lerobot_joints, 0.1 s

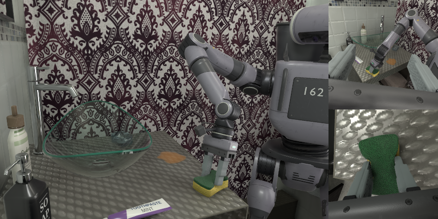R joints -49 133 25 120 -105 45 98, 437 -310 29, 33 -8 -94, -44 -89 -8, 40. L joints 61 26 -8 131 -84 73 4, 317 69 422, 17 -98 -7, -98 -16 -11, 94. Torso joints 302. Camera 1082 -199 400, -89 -38 -25, -40 92 3
{"right_j1.pos": -48.7, "right_j2.pos": 133.3, "right_j3.pos": 25.0, "right_j4.pos": 120.2, "right_j5.pos": -104.6, "right_j6.pos": 45.0, "right_j7.pos": 98.2, "right_grip.pos": 43, "left_j1.pos": 60.9, "left_j2.pos": 25.9, "left_j3.pos": -8.2, "left_j4.pos": 130.8, "left_j5.pos": -84.2, "left_j6.pos": 72.9, "left_j7.pos": 3.9, "left_grip.pos": 100, "t1.pos": 301.5}

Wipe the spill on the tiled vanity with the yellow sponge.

{"right_j1.pos": -46.3, "right_j2.pos": 132.2, "right_j3.pos": 24.5, "right_j4.pos": 121.0, "right_j5.pos": -102.9, "right_j6.pos": 46.1, "right_j7.pos": 96.8, "right_grip.pos": 42, "left_j1.pos": 61.0, "left_j2.pos": 25.9, "left_j3.pos": -8.2, "left_j4.pos": 130.9, "left_j5.pos": -84.2, "left_j6.pos": 72.9, "left_j7.pos": 4.0, "left_grip.pos": 100, "t1.pos": 301.5}
